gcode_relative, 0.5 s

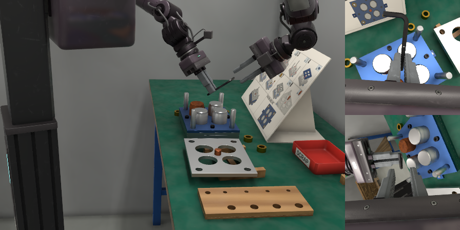R 494 -32 195, -48 59 -64, 39 -51 -76, 25. L 438 35 137, 40 -50 -77, -79 -62 -1, 6. Base. Camera -191 -940 488, 42 83 -36, 90 -44 4

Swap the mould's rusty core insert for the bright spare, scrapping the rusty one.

T1 G91 G1 X0.6 Y-0.1 Z0.7
T2 G91 G1 X-0.4 Y-0.1 Z-0.9 A-0.2 B0.1 C0.4 S0.0
